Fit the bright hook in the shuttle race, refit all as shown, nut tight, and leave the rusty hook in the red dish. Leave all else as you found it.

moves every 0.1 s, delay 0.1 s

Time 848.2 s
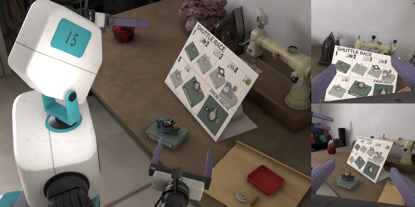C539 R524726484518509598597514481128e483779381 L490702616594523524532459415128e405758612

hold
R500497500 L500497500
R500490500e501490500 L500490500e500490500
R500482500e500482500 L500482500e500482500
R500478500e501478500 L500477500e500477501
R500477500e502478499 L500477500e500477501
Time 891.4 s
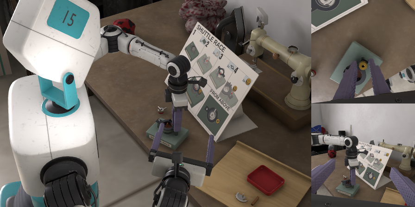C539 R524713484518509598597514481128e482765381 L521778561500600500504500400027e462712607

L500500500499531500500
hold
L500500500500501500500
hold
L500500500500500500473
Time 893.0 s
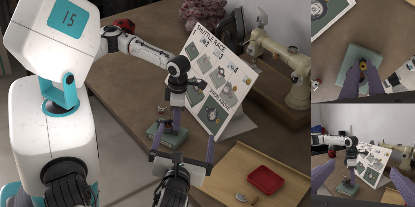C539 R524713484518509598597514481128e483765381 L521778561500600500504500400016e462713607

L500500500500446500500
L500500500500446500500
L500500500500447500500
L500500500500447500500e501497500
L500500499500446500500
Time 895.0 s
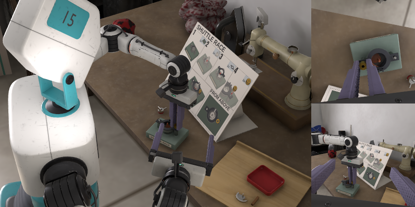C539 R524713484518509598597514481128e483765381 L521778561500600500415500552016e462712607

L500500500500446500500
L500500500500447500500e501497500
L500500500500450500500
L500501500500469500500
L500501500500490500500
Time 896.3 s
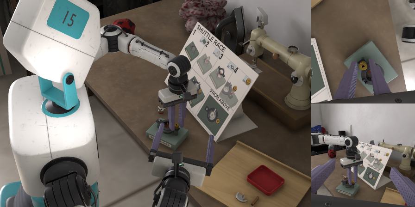C539 R524713484518509598597514481128e483765381 L521778561500600500410500457027e462712607

L500499500500504500500
L500499500500511500500
L500500500500524500500
L500500500500540500500
L500500500500550500500
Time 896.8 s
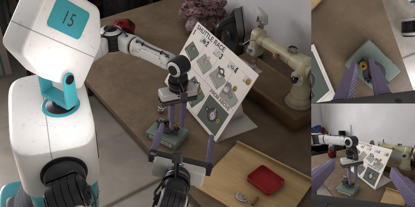C539 R524713484518509598597514481128e483765381 L521778561500600500403500475027e462712607

L500500500500553499500e499498501
L500500500500554500500
L500500500500554500500
L500500500500554500500
L500500500500554500500e499498501
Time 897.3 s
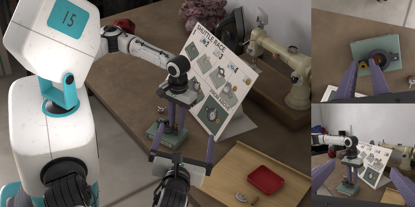C539 R524713484518509598597514481128e483765381 L521778561500600500427500568027e462713607

L500500500500554500500
L500500500500553500500
L500500501500553500500
L500500500500554500500e501497500
L500500500501554500500
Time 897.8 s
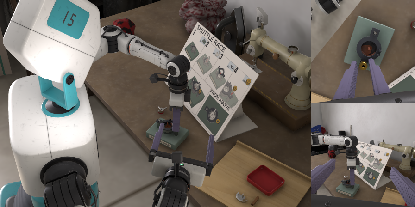C539 R524713484518509598597514481128e483765381 L521778561500600499520501598027e461713607

L500500500501554500500
L500500500500554500500
L500500500500554500500
L500500500500553500500e499498501
L500500500500554500500
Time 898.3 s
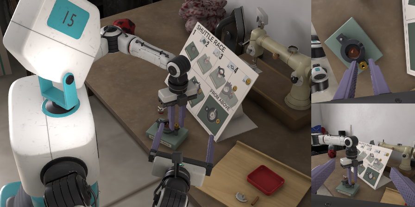C539 R524713484518509598597514481128e483765381 L521778561500600500595500532027e462713607

L500500500500554500500
L500500500500554500500
L500500500500554500500e501497500
L500500500500553500500
L500500500500553500500
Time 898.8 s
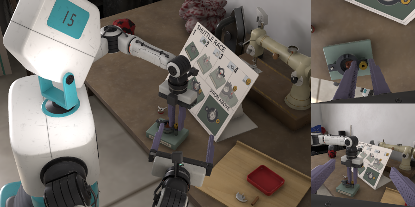C539 R524713484518509598597514481128e483765381 L521778561500600500576501435027e462712607

L500500500500554500500
L500500500499554500500
L500500500499554500500e499498501
L500500500500541500500
L500500500500519500500
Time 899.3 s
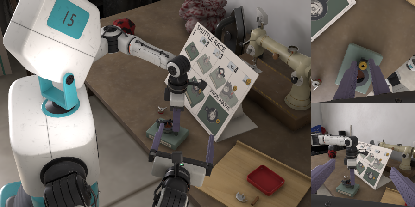C539 R524713484518509598597514481128e483765381 L521778561500600500484500401027e462712607

L500500500500505500500
hold
hold
L500500500500500500473
hold
hold
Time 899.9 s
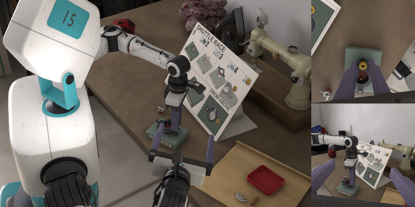C539 R524713484518509598597514481128e483765381 L521778561500600500466500406027e462712607

hold
hold
hold
L500500500500496500500
L500499500500489500500
L500498500500475500500
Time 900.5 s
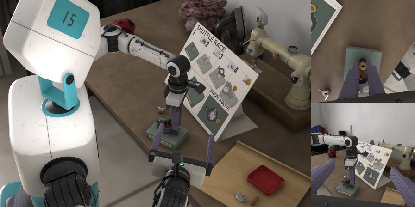C539 R524713484518509598597514481128e483765381 L521778561500600500471500404016e462712607

L500498500500459500500
L500498500500450500500e501497500
L500498500500447500500
L500498500500447500500
L500498500500447500500
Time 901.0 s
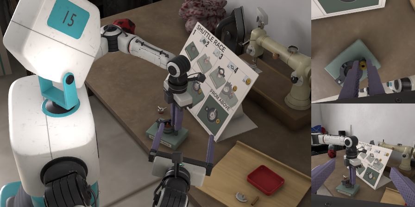C539 R524713484518509598597514481128e483765381 L521778561500600500552500415016e462712607

L500498500500446500500e501497500
L500498500500446500500
L500498500500447500500
L500498500500447500500
L500498500500446500500e501498500
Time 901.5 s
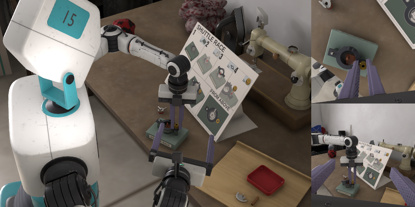C539 R524713484518509598597514481128e483765381 L521778561500600500600500500016e462712607

L500498500500446500500
L500498500500447500500
L500498500500447500500
L500498500500446500500e501497500
L500498500500446500500
